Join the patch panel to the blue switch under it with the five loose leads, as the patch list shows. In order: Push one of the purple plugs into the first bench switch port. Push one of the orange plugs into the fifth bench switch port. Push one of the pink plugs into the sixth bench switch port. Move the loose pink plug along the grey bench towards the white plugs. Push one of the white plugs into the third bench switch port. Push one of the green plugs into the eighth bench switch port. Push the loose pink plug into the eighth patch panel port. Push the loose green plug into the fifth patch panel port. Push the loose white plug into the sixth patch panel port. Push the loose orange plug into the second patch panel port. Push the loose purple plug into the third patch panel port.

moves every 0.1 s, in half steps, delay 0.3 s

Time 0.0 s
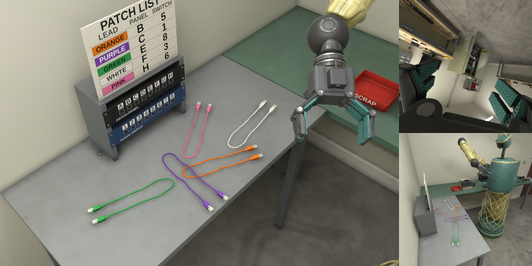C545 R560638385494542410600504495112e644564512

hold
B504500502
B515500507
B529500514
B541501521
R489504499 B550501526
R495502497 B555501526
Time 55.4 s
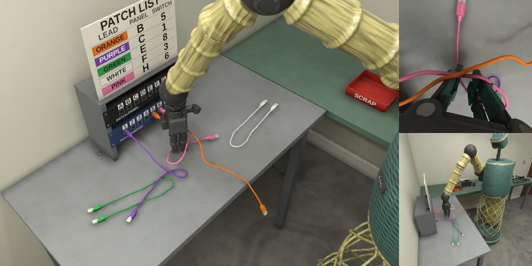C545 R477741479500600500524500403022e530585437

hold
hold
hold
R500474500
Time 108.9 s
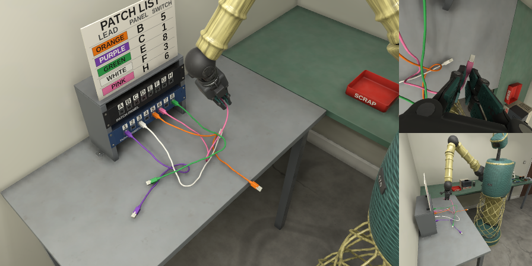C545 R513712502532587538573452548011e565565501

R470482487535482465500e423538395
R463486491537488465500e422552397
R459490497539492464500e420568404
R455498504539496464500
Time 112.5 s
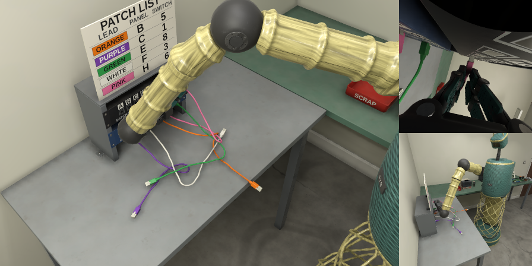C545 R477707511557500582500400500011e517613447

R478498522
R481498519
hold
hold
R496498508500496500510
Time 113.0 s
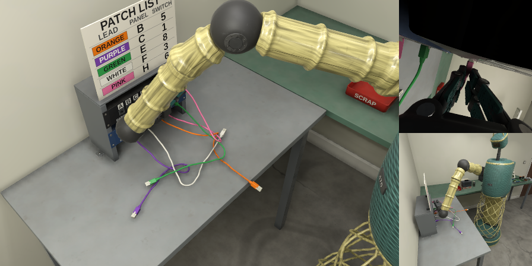C545 R476707512558500582500400500011e517615448

R499498504500496500512
R501498502
R500498494
R489498478e498506494
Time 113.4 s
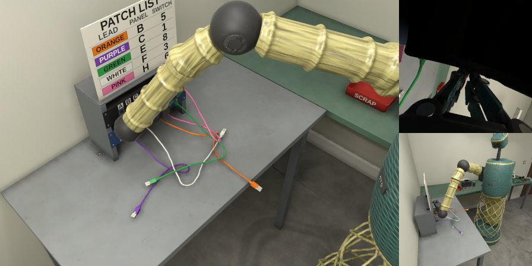C545 R475707512558500581500400500013e517615448

R479500461e498508486
R473502437494500506500e498500475
R474502420486500515500e504482473
R481500422475500525500e516452491
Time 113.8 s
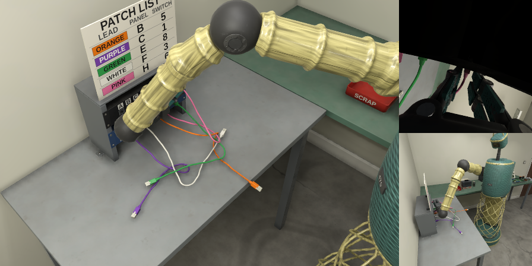C545 R474707511557500582500400500023e517615448

R488502432465498535500e527424512
R495506447460496538500e537410528
R497510453458492539504e542408537
R493508454457484537500e547408539
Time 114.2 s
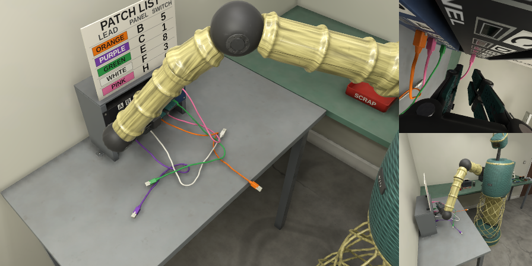C545 R469708496556515582510401511023e518611443

R493508454459476535503e552412544
R494508458459470530500
R496508461460466526503
R496506461459464522500
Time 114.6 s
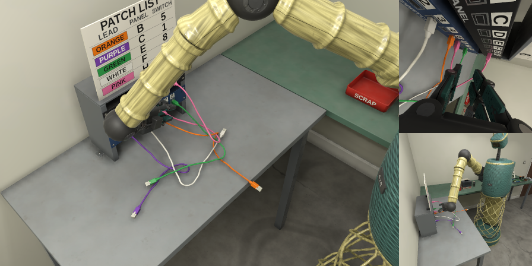C545 R467710485540552575534415541027e526592450

R497508459458464520504e552450582
R496508461455464517500
R496512463454464515503
R496514463455464511500
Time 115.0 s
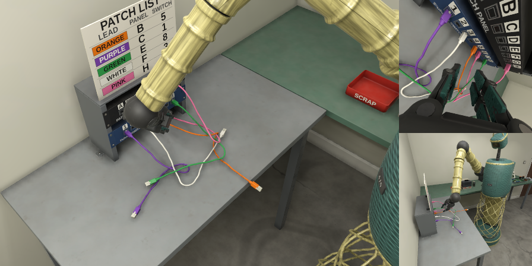C545 R466712476509578562534439572033e537576460

R498514461456462508500
R496518461458458506500e534542634
R496524461463456502504e525566635
R497536465470452499500
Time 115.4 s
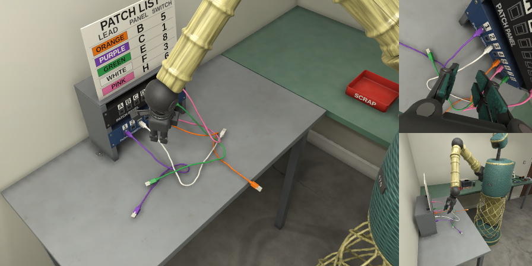C545 R465714467487594533516469594040e547572481

R496550468480448498500
R497564472491458499500
R499574477497470499500
R499566485499484498500e472550503
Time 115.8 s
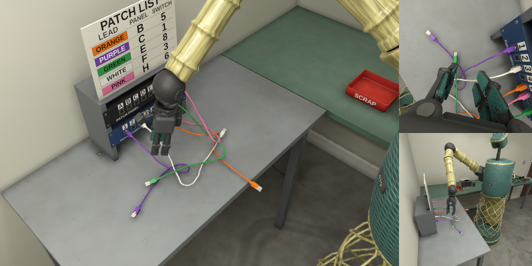C545 R465719459480598501484495599044e552583506

R499552496
R501528502
hold
hold
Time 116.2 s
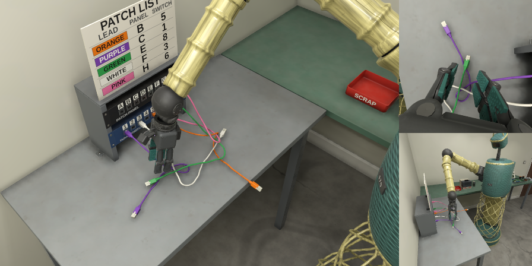C545 R464734453483598493461500592044e546596510

hold
hold
R499502498506500500497
R499504492512500498489
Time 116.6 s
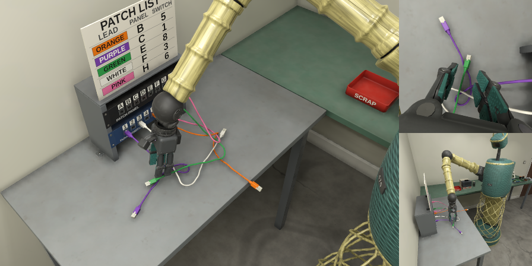C545 R464737454483598493461500592044e545599510

R499504485520500496500
R501506483526502496489
R500508481530502494500e460478404
R500510481532502494500
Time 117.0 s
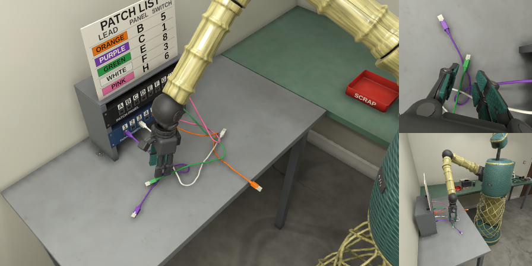C545 R464738453483599497461496592033e543597506

R499512484532502494500
R499514485532502494500
R499514492529502493500
R498514501525500494500e473516431
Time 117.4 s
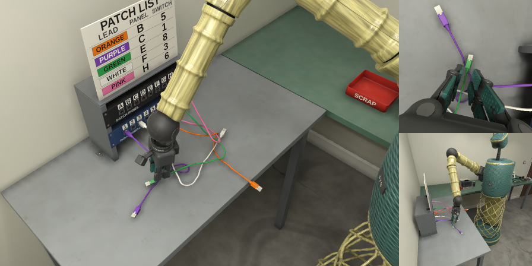C545 R464739450487598518462479590022e535592486

R499512504520500496500e481514449
R500508506516502497500e487510462
R501504502e493506479
Re498502494
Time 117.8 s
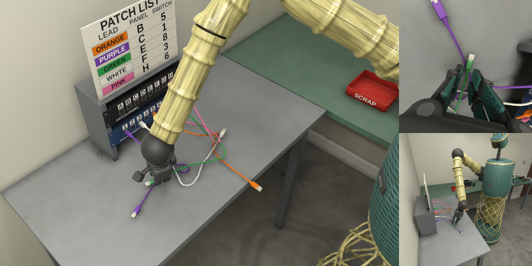C545 R463742448492592538461462584022e528594467

hold
hold
R501506502507494502497
R499512504511490503500
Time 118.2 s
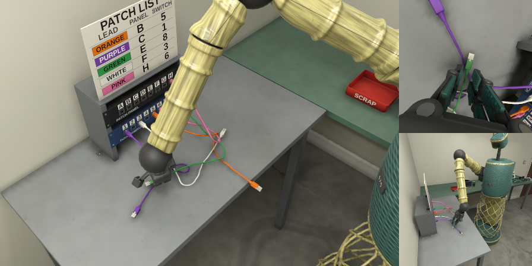C545 R463743448494589544462457582022e526595462

R497516505509494503500
R498514507
R499512509
R501510508500500500497
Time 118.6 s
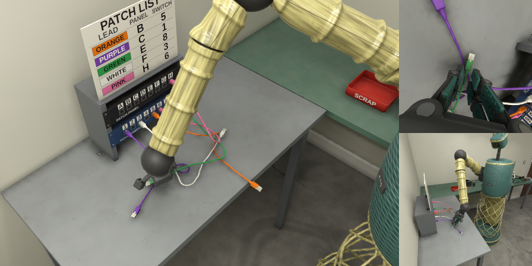C545 R463745449491587548459453578019e525595459

R501508504
hold
R500502500
R499502503500500500484
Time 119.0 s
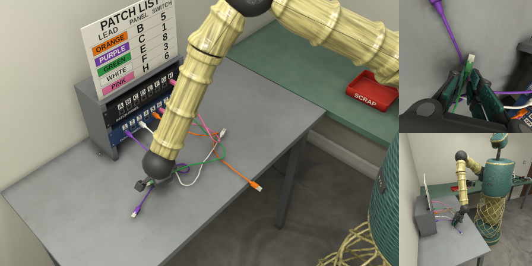C545 R463748451490587549459451577016e524597457

Re499504511
R500502500
hold
hold
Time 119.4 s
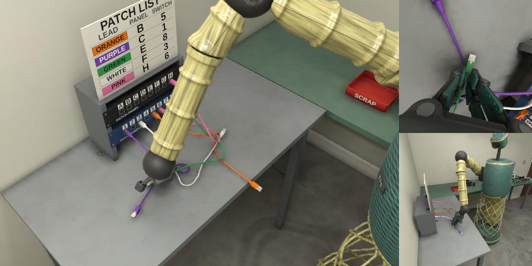C545 R463748451490586549459451577013e524598457

hold
R500480500497500499500
R504456501496502499500
R515434501484510501500
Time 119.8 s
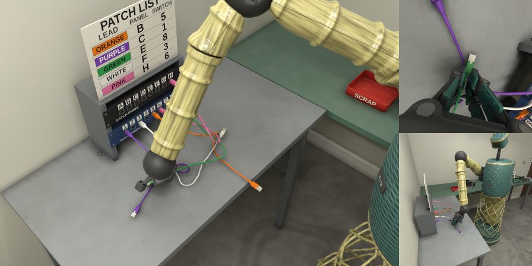C545 R463748451490586549459451577012e524598458

R528428501471522501500e551448597
R532428502461534502500e559456622
R534436501458544506500e563464622
R530442503459548509500
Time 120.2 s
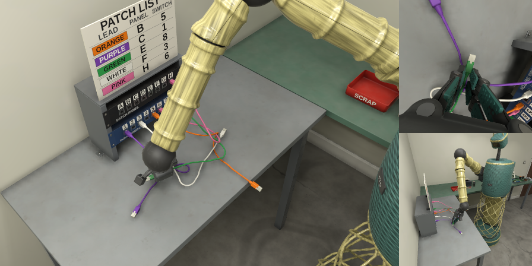C545 R464740451491589545462455581012e528591463

R528444508461548511500
R523446520468552513500
R520448535475556513500e567470569
R511454547485560507500e554470541
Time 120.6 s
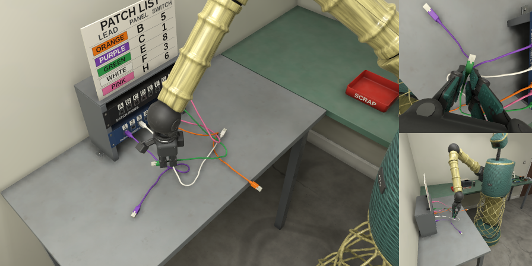C545 R471726452495598519490481598012e542582487

R504458558494562502500e538468513
R494464565500560500500e527470499
R491466575502556499500e523478501
R490468590502540499500e528488520
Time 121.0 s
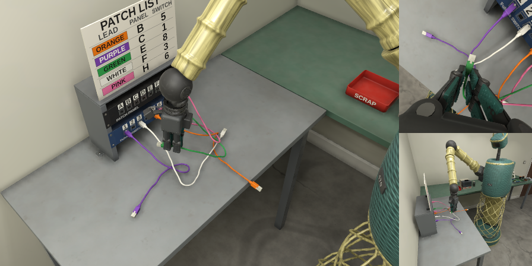C545 R475715459491600503532500595012e555575501

R490470602502524499500e532500540
R483480596e523514545
R473490578e510522537
R466498556502500499500e497524524
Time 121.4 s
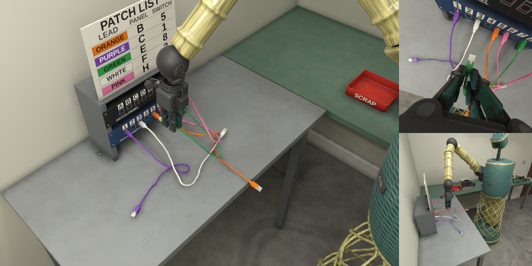C545 R474708475492600506566500575012e562570504

R468502536
R482502516
R495500504
hold
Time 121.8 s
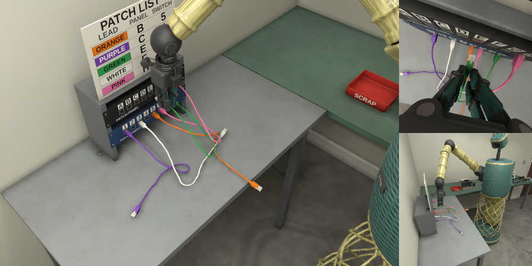C545 R468705493494600507569500572012e565574513

hold
hold
hold
R498498501501502504500
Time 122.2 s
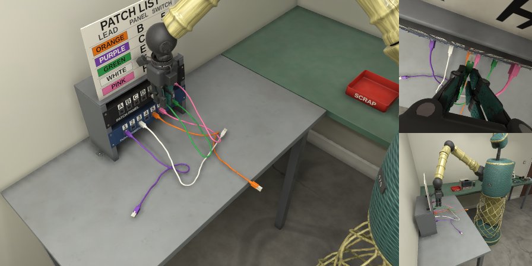C545 R466705496493600507569499572012e564576513

R496498501504502507500
R495498504
R492500507
R489500510
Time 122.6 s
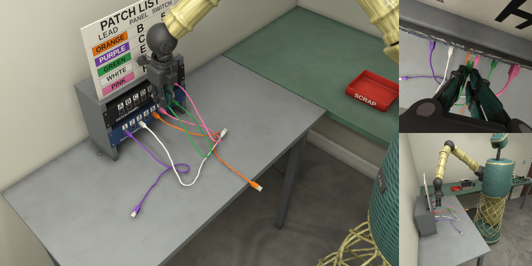C545 R466705496491599508570500572012e564575513

R490500509
R495500504
hold
hold
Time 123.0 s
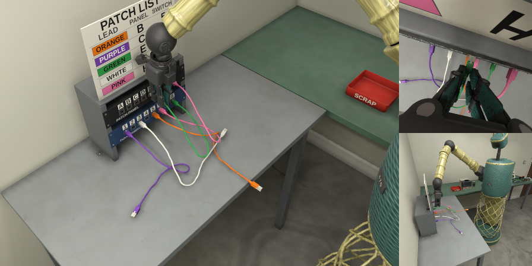C545 R464705498491599509570500572013e563575512

hold
R485500513501500502500
R476500523
R481500519
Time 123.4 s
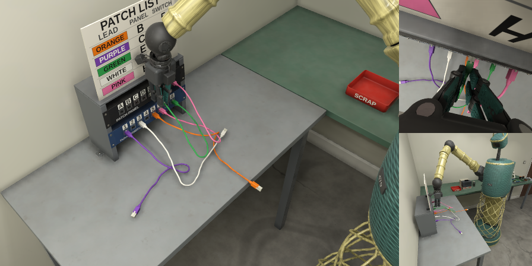C545 R464705498491599509570500572012e563576512

R485500513
hold
hold
R494500506503500503510
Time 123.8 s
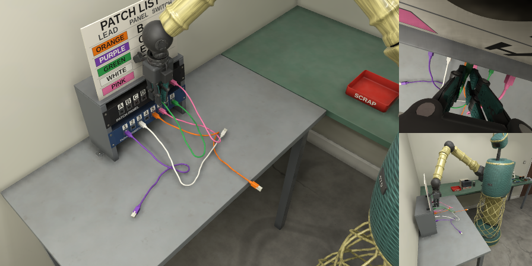C545 R462705499491599508570500572013e562577513

R497500503
R498500501
hold
hold
R501496497
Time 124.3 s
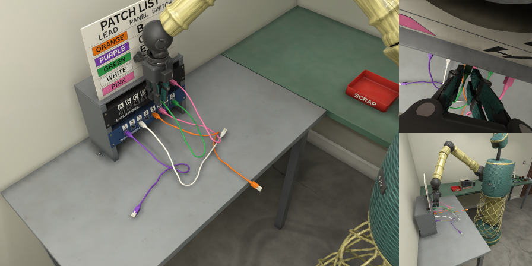C545 R462705500491599509570500572023e563577513

R506482494e512492504
R516462484500500500505
R536448467500502500500
R553446451503506501527
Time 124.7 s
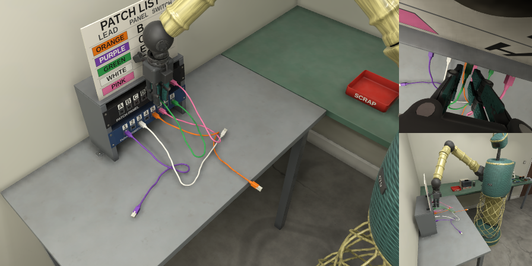C545 R462705499490599510570500572023e563576512

R574456457510518505500e543422446
R587470478520532508524e541408413
R583486502525538513500e528414394
R572496520529540518504e517434398
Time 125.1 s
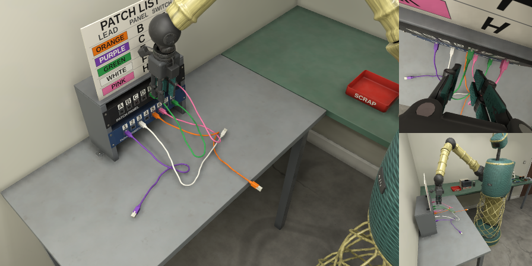C545 R469695493489599510571500570040e569567509

R566506527528540520500e504448389
R564512529524538522500e491460383
R566520529518540522500e483474392
R573532529504546520500e482488420
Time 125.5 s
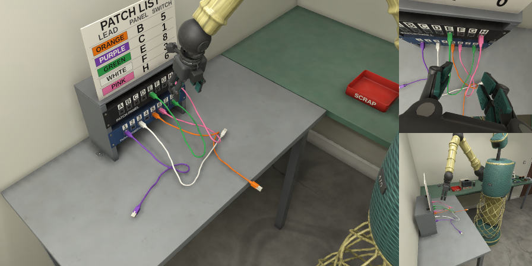C545 R486691493484594531587499549065e576550489

R571546529490550514500e487504479
R559560525475550506500e493522563
R544570517466548499500e500540626
R529576511463548491500e503560655
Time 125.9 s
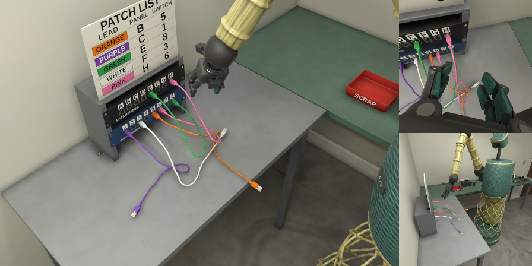C545 R501696499481587546597510520065e574544467

R521580506467544488500e491574640
R518590503475542487500e469578599
R515596501484534490500e450574554
R513594500494520496500e440562518
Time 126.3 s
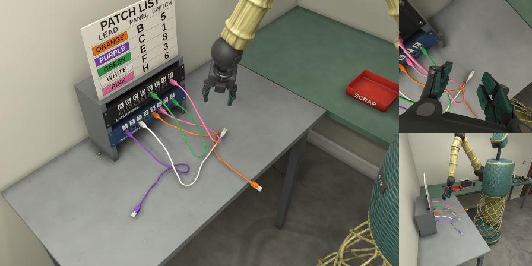C545 R511710503496595530598510481065e573552488

R511576503499508498500e444546495
R511558501500502500500e456534487
R506538500
R503516501
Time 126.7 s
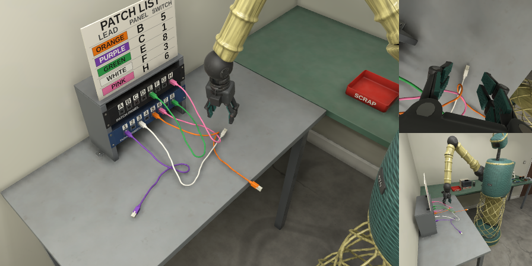C545 R514731504508598517590500457065e564567502

R500502500
hold
hold
hold
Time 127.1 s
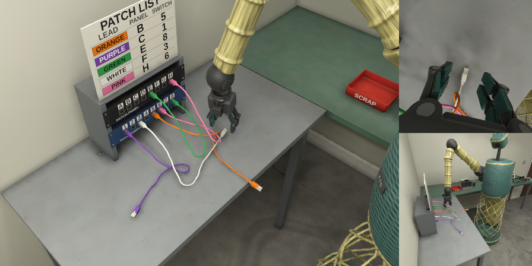C545 R516740505509598517590500456065e557573500

R491508486495498504465
R485518473489498506500
R484522470485498507500
R484522471487496506500
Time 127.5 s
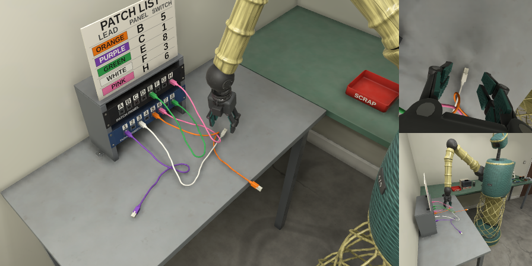C545 R516740504508598517590500456065e557573500

R490512482
R496502493496500501500
hold
R502500499
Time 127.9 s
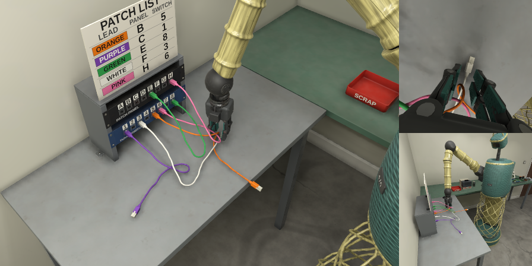C545 R512745498504600508591500458030e556577505

hold
hold
hold
R501500497
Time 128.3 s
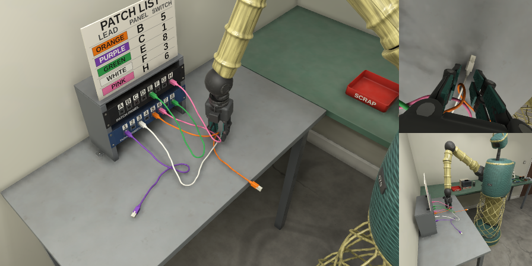C545 R512745498503600507591500458030e557578506

hold
hold
hold
hold
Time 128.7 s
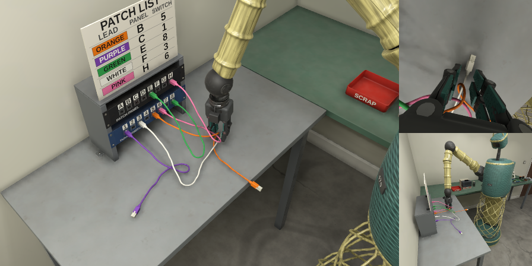C545 R512745498503600507591500458030e557578506

R500504500e499504503
R500508500e494506502
R499510498e493506498
R499510498e492506496
R502510499e493506498
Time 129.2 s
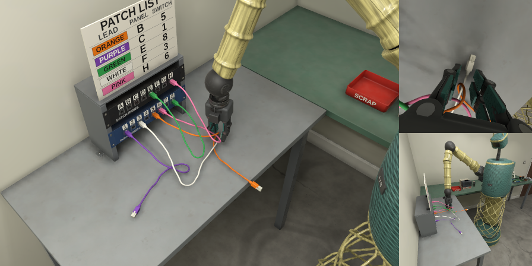C545 R512746498503600507591500458030e556578506

R502508499e493506498
R500510500e492506496
R500510500e492506496
R500508500e493506498
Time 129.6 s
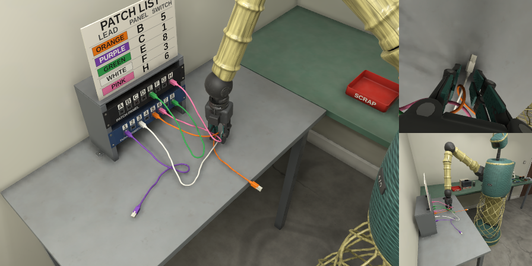C545 R512748498503600507591500458030e555580506

R499508498e493506498
R499510498e492506496
R500510500e492506496
R500500500
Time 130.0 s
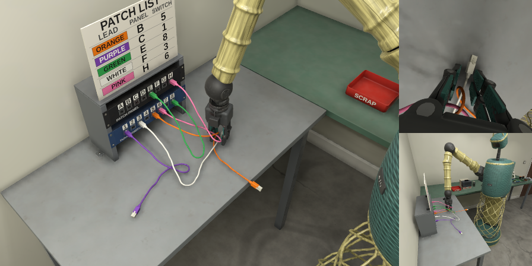C545 R512750498503600507591500458030e553581505

hold
R500500500
hold
hold
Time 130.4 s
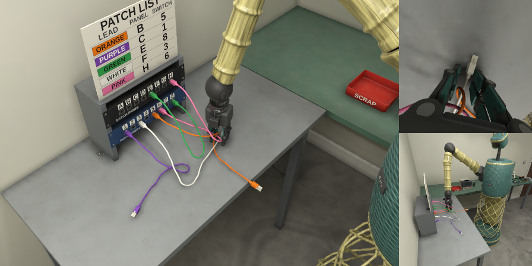C545 R512751498503600507591500458030e553582505

hold
R504496499
R505494496
R505494496
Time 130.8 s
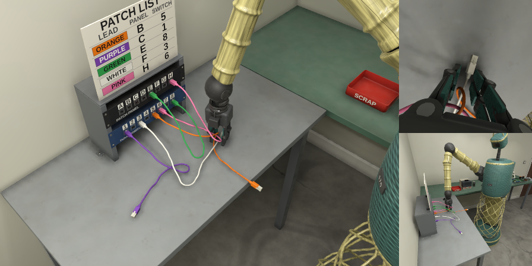C545 R512751498503600507591500458030e553582505

R501496497500500500483
R500498500
hold
hold
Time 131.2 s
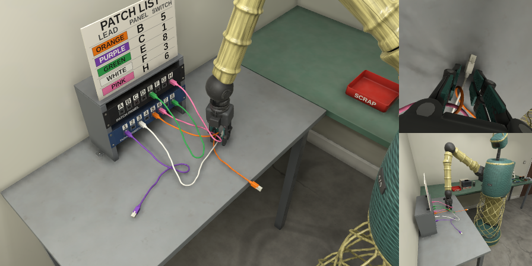C545 R513750497503600507591500458030e553581504

hold
R499506498
R499512498
hold
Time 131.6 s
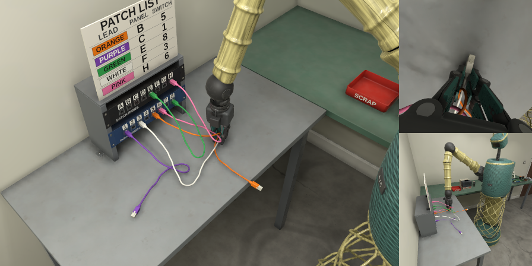C545 R512750497503600507591500458014e553580505

R502504499500500500493
R502504499500500500493
R502504499502500499493
hold
